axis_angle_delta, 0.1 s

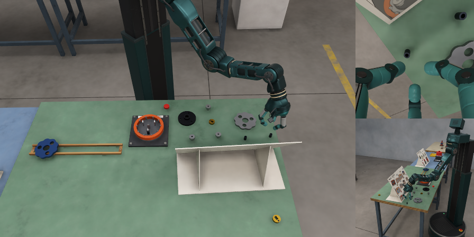R 626 59 878, -1 0 -100, -97 25 1, 32, tips 0 -24 153, 21 12 152, -22 12 153. Base. Camera 924 -741 1859, -48 42 -77, 69 72 -4

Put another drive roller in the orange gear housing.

position: 1.4 -0.6 -1.6; rotation: -0.11 -0.99 0.03 0.8; gripper: 3.3; thumb: 0.0 0.0 0.0; index: 0.0 0.0 0.1; middle: 0.0 0.0 0.0
base: 0.0 0.0 0.0
